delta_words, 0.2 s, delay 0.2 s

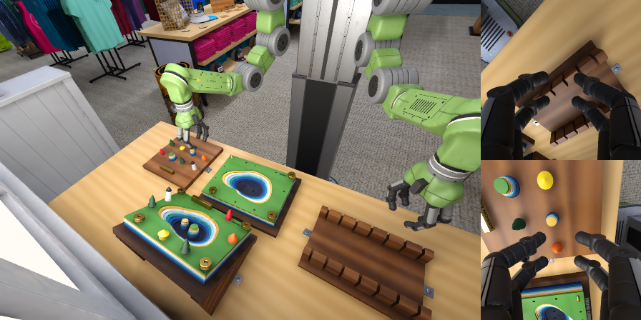R -226 530 641, 0 100 -1, 62 0 78, 36, tips 19 -26 146, 18 26 147, -18 26 147, -18 -26 146. L 353 490 270, -1 100 1, 27 1 -96, 31, tips 18 24 146, 18 -24 147, -18 -23 147, -18 24 147. Base. Camera 622, -7 71 70, 100 10 0

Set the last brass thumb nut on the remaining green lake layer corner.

R left 70 down 7 away 95 ccw 23 close 1t500500500i500500500m500500500r500500500 L right 0 tipaway 0 open 1t500500500i500500500m500500500r500500500 B500500500
